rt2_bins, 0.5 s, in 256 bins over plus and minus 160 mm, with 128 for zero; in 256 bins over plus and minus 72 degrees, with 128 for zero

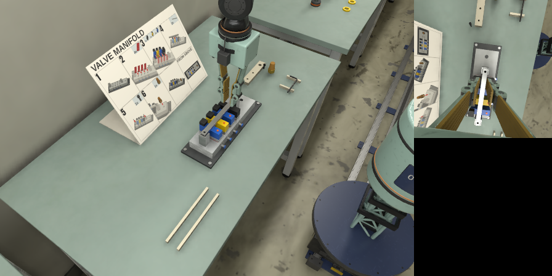R 297 -642 1003, 0 0 -100, 0 100 0, 22. Camera 969 -280 1733, -52 -35 -78, -56 83 0

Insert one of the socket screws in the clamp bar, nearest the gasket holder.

0 36 92 128 128 128 128 219
